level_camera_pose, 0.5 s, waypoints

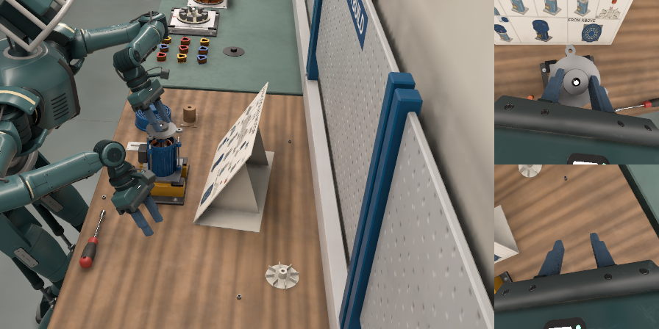R -172 1027 1191, 47 87 -16, -31 0 -95, 45. L -193 988 1595, 47 87 -18, -37 0 -93, 41. Base. Camera 1211, 3 57 82, 100 -6 0
R457757548547587484469500405045 L452747649547587482463500407041 B500500500

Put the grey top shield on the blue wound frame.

L451753649547587482463500407029
